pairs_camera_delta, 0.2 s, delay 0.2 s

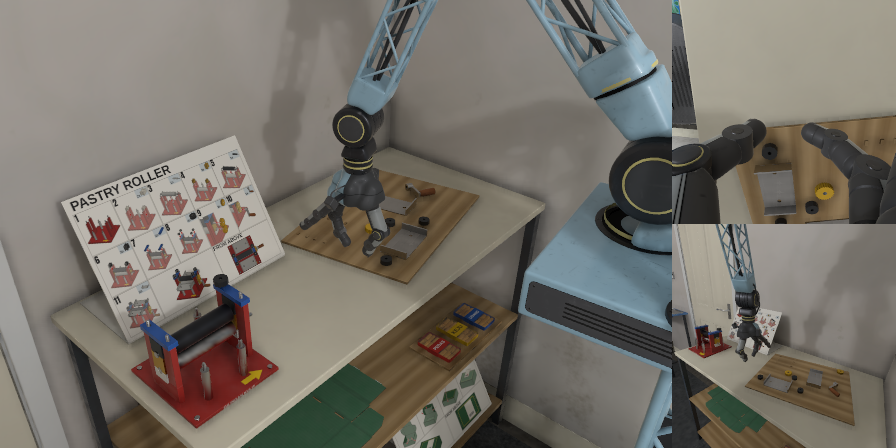R 45 39 1379, 0 85 52, -77 -33 55, 36, tips 0 -31 175, 30 123 159, 0 28 178, -30 125 157. Camera 1707, -1 -85 -52

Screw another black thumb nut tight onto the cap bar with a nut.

position x=+59 y=-4 z=+52 rotation rx=-0.2 ry=-25.3 rz=-15.4 grip=+1 thumb thumb_x=+0 thumb_y=+0 thumb_z=+0 index index_x=+0 index_y=+3 index_z=-2 middle middle_x=+0 middle_y=-1 middle_z=+0 ring ring_x=+0 ring_y=+0 ring_z=+0
